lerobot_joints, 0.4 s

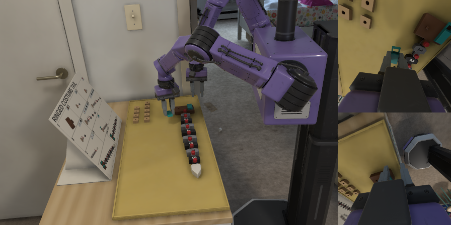R joints 158 -8 -6 136 32 -29 72, 361 -265 856, 0 0 -100, -100 -1 0, 31. L joints 119 -14 47 74 -22 -69 12, 480 -97 854, 0 0 -100, -93 -36 0, 22. Torso joints 686. Base. Camera 308 1087 1500, 13 -87 -48, -99 -10 -8
{"right_j1.pos": 158.2, "right_j2.pos": -8.2, "right_j3.pos": -5.9, "right_j4.pos": 135.8, "right_j5.pos": 31.6, "right_j6.pos": -29.0, "right_j7.pos": 72.3, "right_grip.pos": 34, "left_j1.pos": 119.2, "left_j2.pos": -14.2, "left_j3.pos": 46.9, "left_j4.pos": 73.6, "left_j5.pos": -21.9, "left_j6.pos": -68.7, "left_j7.pos": 11.6, "left_grip.pos": 23, "t1.pos": 685.7, "forward.pos": 0.0, "left.pos": 0.0, "turn_left.pos": 0.0}

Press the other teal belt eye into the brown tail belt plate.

{"right_j1.pos": 158.3, "right_j2.pos": -8.3, "right_j3.pos": -5.8, "right_j4.pos": 135.8, "right_j5.pos": 31.7, "right_j6.pos": -29.0, "right_j7.pos": 72.4, "right_grip.pos": 34, "left_j1.pos": 119.3, "left_j2.pos": -14.1, "left_j3.pos": 46.9, "left_j4.pos": 73.7, "left_j5.pos": -21.9, "left_j6.pos": -68.7, "left_j7.pos": 11.6, "left_grip.pos": 9, "t1.pos": 685.7, "forward.pos": 0.0, "left.pos": 0.0, "turn_left.pos": -10.7}
